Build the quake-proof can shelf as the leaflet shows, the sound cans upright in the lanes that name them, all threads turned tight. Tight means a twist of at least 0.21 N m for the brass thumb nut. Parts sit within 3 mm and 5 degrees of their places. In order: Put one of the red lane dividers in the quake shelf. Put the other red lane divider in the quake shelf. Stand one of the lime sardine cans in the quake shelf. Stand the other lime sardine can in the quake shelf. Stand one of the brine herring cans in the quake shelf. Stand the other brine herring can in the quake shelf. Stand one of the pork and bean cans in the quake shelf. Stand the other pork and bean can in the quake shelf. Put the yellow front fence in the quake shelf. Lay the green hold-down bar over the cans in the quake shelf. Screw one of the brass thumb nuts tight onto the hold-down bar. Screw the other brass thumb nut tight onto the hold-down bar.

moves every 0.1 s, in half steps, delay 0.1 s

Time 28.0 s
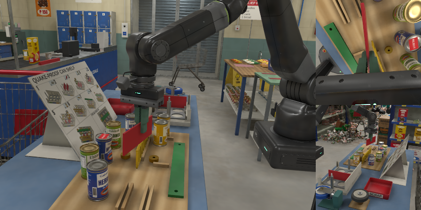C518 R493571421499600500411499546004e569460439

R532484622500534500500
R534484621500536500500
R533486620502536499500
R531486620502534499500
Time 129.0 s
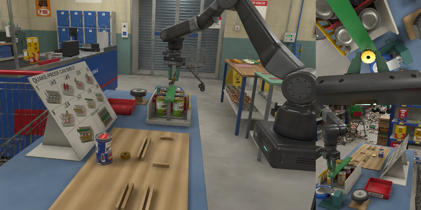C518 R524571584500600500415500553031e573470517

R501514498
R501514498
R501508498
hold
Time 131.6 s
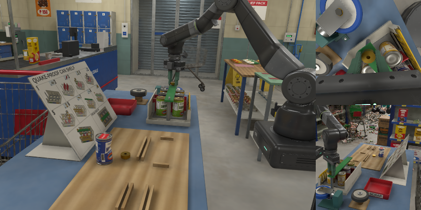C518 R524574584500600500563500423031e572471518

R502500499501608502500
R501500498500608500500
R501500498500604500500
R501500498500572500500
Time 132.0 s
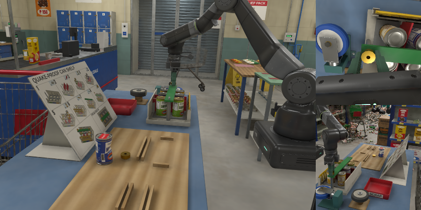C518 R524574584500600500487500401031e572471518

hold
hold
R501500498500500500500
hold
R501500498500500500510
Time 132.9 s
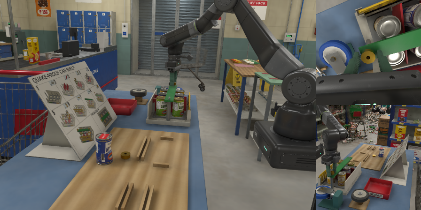C518 R524575584500600500465500406039e572471518

R504496499500460500500
R504498499501416502500
R501498498501394502500
R501498498500390500500
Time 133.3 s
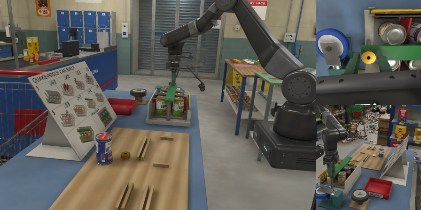C518 R524575584499600500517500401039e572471518

R501498498500390500500
R501498498500388500500
R501498498502388499500
R501498498502390499500
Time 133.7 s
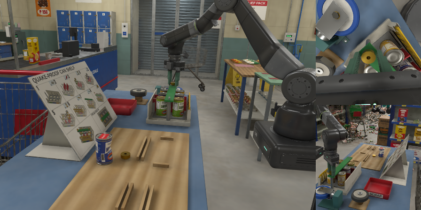C518 R524575584500600500585500447039e572471518

R501498498500390500500
R503498497500388500500
R504498499500388500500
R501496498500388500500
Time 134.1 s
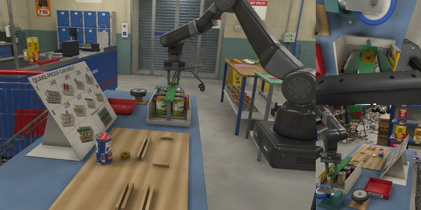C518 R524575584500600500596500528039e572471518

R501498498500388500500
R501498498500388500500
R501498498500390500500
R501498498500390500500
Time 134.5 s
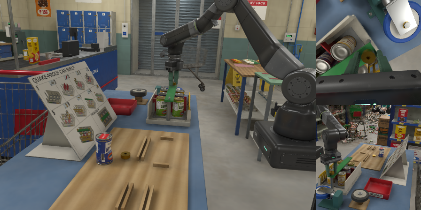C518 R524574584500600500543500590039e572471518

R501498498500388500500
R502498499501388502500
R502498499502388501500
R501496498502390499500
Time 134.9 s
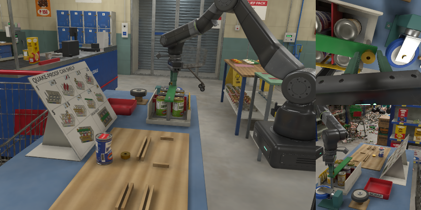C518 R524575584499600500460500592039e572471518

R501496496500390500500
R501498498500388500500
R504498499500388500500
R501498498500388500500
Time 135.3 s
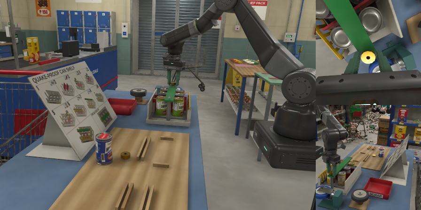C518 R524574584500600500405500531039e572471518

R501498498501388502500
R501498498501392502461
R502498499502428499500
R502498499502472499500
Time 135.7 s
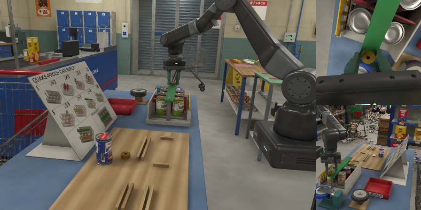C518 R524574584500600500408500460035e572471518

hold
R501498498500502500500
R501498498500538500500
R501498498501584502500
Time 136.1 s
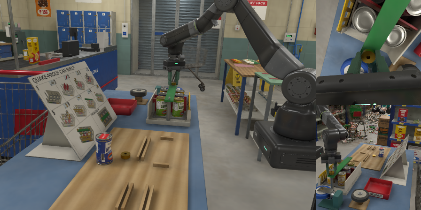C518 R524574584500600500405500469031e572471518

R501498498501606502500
R501498498500610500500
R501498498500612500500
R501498498501612502500
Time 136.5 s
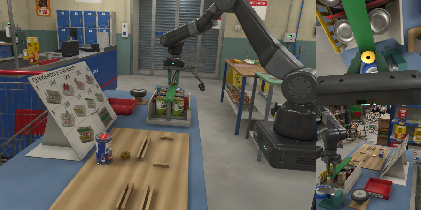C518 R524574584500600500413500548031e572471518

R501498498501612502500
R501498498498612501500
R501498498500610500500
R501498498500610500500
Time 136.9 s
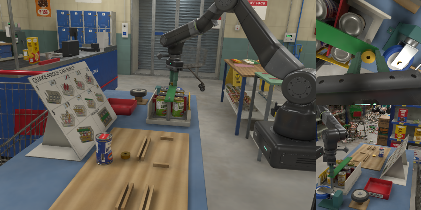C518 R524574584500600500478500598031e572471518

R501498498500612500500
R501498498500612500500
R501498498501612502500
R501498498501612502500
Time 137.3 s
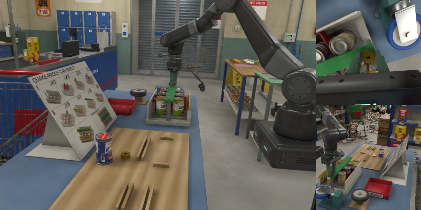C518 R524574584500600500559500581031e572471518

R501498498500612500500
R501498498498612501500
R501498498498610501500
R501498498500610500500
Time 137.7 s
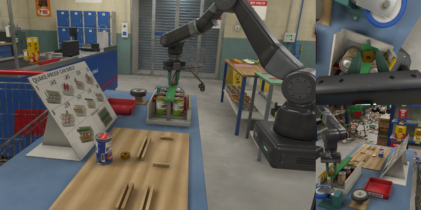C518 R524575584500600500599500510031e572471518

R502498499500612500500
R502498499500612500500
R502498499500612500500
R501498498500612500500
